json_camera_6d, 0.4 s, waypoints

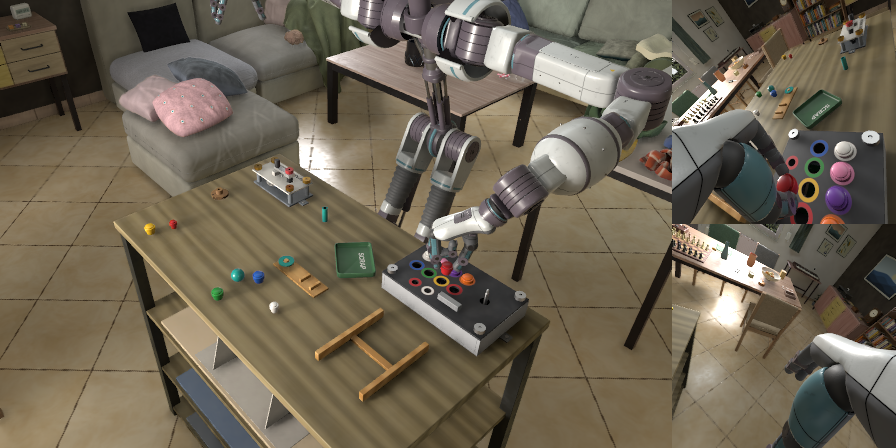R -311 -672 1826, 0 80 60, -97 15 -20, 119, tips 21 -14 152, 30 130 154, 6 130 155. L 255 91 1291, -1 80 60, 99 7 -8, 12, tips 21 -35 153, 24 -79 155, 9 -55 78. Base. Camera 1862, 0 -80 -60
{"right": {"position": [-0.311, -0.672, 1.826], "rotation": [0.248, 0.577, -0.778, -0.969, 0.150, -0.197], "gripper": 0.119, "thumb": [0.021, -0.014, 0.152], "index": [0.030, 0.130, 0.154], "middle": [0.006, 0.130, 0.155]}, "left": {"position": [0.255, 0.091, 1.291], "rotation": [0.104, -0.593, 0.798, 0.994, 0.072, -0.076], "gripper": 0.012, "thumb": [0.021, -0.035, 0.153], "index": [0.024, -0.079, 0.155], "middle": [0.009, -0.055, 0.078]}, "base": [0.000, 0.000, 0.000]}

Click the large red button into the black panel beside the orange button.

{"right": {"position": [-0.311, -0.672, 1.825], "rotation": [0.248, 0.578, -0.778, -0.969, 0.151, -0.197], "gripper": 0.119, "thumb": [0.021, -0.014, 0.152], "index": [0.030, 0.130, 0.154], "middle": [0.006, 0.130, 0.155]}, "left": {"position": [0.277, 0.128, 1.298], "rotation": [0.090, -0.592, 0.801, 0.996, 0.060, -0.068], "gripper": 0.000, "thumb": [0.022, -0.046, 0.150], "index": [0.025, -0.068, 0.152], "middle": [0.009, -0.055, 0.078]}, "base": [0.000, 0.000, 0.000]}
